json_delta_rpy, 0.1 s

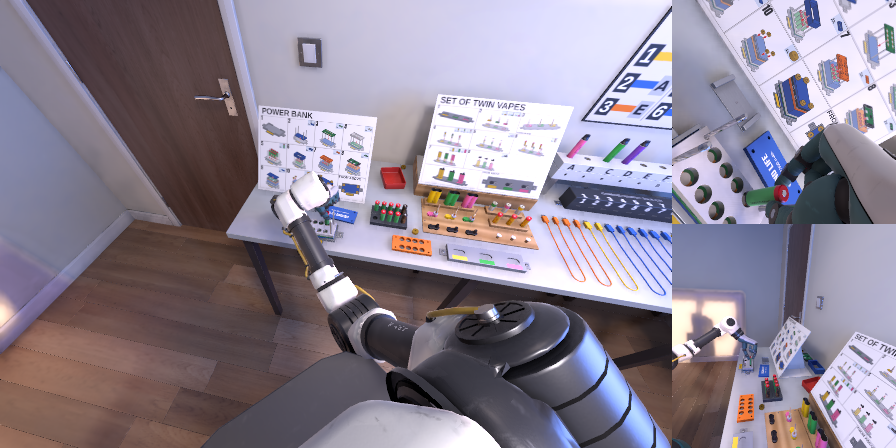R 544 -317 78, -12 -23 -96, 86 -51 2, 3, tips 15 34 124, 16 60 125, 6 45 63, -10 43 56, -22 41 51. Base. Head -32 47. Camera 77 -45 646, 55 -36 -75, -53 -85 2

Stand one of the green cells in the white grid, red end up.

{"arm": {"position": {"x": -1.2, "y": 0.5, "z": 0.1}, "rotation": {"roll": -0.7, "pitch": -0.2, "yaw": 0.0}, "grip": 0.00}}
